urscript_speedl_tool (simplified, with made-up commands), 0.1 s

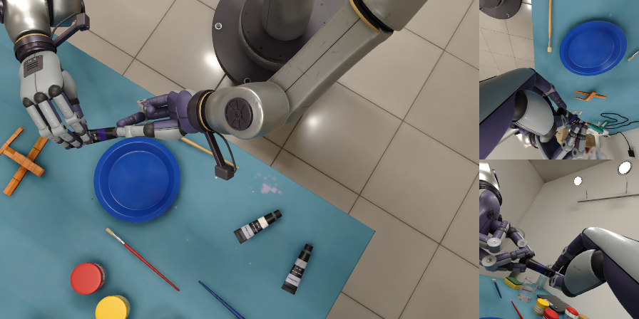R -261 745 167, 40 50 -77, 9 -86 -51, 2, tips 16 39 137, 23 58 138, 6 58 138, -12 54 133. L -192 743 176, -98 8 -17, 1 -89 -45, 0, tips 16 -42 136, 24 -67 138, 5 -48 129, -11 -28 73. Camera 1683, 0 99 17, 100 0 0

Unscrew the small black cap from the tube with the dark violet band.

right: speedl(in_tool([0.000, 0.000, 0.000, 0.00, 0.00, 0.00]), a=5)
right: rq_move(255)
right: set_thumb([0.000, 0.000, 0.000])
right: set_index([0.000, 0.000, 0.000])
right: set_middle([0.000, 0.000, 0.000])
right: set_ring([0.000, 0.000, 0.000])
left: speedl(in_tool([0.000, 0.000, 0.000, 0.00, 0.00, 0.00]), a=5)
left: rq_move(255)
left: set_thumb([0.000, 0.000, 0.000])
left: set_index([0.000, 0.000, 0.000])
left: set_middle([0.000, 0.000, 0.000])
left: set_ring([0.000, 0.000, 0.000])
